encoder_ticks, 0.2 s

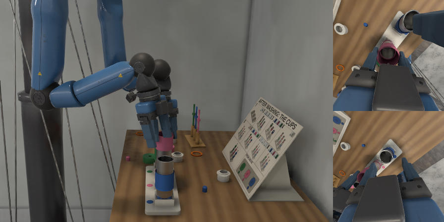R joints 0 -14 131 0 -102 23, 382 -216 233, 25 0 -97, -38 -92 -10, 73. L joints -46 5 105 1 -95 -6, 379 -97 197, 15 -19 -97, -78 -62 0, 58. Torso joints 818. Base. Camera 558 -1164 586, -16 95 -27, 98 17 3
2048,1883,3536,2047,890,2314,73,1530,2100,3240,2063,965,1985,58,818,0,0,2048

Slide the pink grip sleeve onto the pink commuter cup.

2048,1883,3536,2047,890,2314,73,1530,2096,3223,2063,985,1985,49,818,0,0,2048
